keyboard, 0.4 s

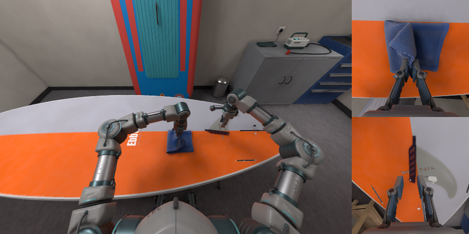R 295 607 432, 0 100 -1, 14 1 99, 30. L 17 638 371, -5 100 0, 100 5 -1, 7. Base. Head 0 51. Camera 1586, 0 78 62, 100 0 0

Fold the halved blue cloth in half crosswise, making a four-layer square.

L> d3 f3 x2
